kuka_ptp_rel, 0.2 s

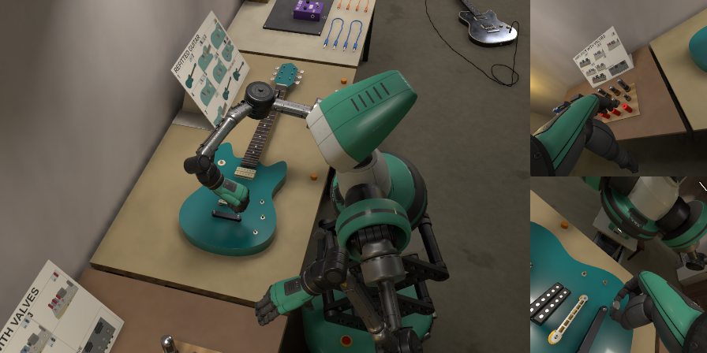R joints 118 21 -97 82 138 -99 -102, 447 -19 115, 0 -1 -100, -97 26 -1, 4, tips 15 33 124, 16 60 126, 6 45 63, -10 43 56, -22 42 51. L joints 0 70 73 128 92 -113 20, 337 416 258, 0 0 -100, -100 0 0, 96, tips 15 12 123, 21 -106 124, 4 -106 125, -13 -107 122, -28 -104 102. Torso joints 143. Base. Camera 393 1038 1400, -2 -68 -74, -100 6 -3

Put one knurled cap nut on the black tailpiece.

R: PTP_REL {A1 -0.06, A2 -0.02, A3 -0.25, A4 0.05, A5 -0.07, A6 0.22, A7 -0.14}
R: GRIP(0.0)
L: PTP_REL {A1 0.00, A2 -0.10, A3 0.03, A4 -0.06, A5 -0.04, A6 -0.03, A7 -0.13}
